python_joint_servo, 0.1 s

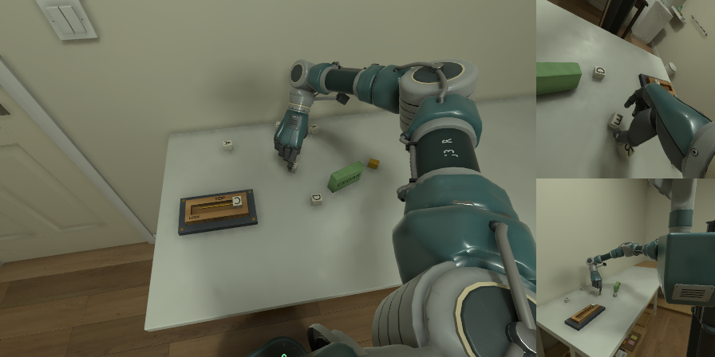R joints 90 53 -112 61 131 -92 -127, 507 -344 52, -1 -1 -100, -62 78 0, 32, tips 15 14 124, 15 79 125, 6 44 74, -10 40 66, -22 39 60. Torso joints 663. Base. Head -29 52. Camera 120 -42 577, 54 -30 -79, -49 -87 0
arm.servo_j([1.562, 0.926, -1.953, 1.069, 2.285, -1.607, -2.214])
arm.gripper.move(0.032)
arm.move_thumb(0.015, 0.014, 0.124)
arm.move_index(0.015, 0.079, 0.125)
arm.move_middle(0.006, 0.044, 0.074)
arm.move_ring(-0.010, 0.040, 0.066)
arm.move_little(-0.022, 0.039, 0.060)
torso.move(0.663)
base.move(0.000, 0.000, 0.000)
head.move(-0.510, 0.901)

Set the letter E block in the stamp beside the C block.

arm.servo_j([1.559, 0.923, -1.954, 1.067, 2.284, -1.603, -2.216])
arm.gripper.move(0.031)
arm.move_thumb(0.015, 0.016, 0.124)
arm.move_index(0.015, 0.077, 0.125)
arm.move_middle(0.007, 0.043, 0.073)
arm.move_little(-0.021, 0.039, 0.060)
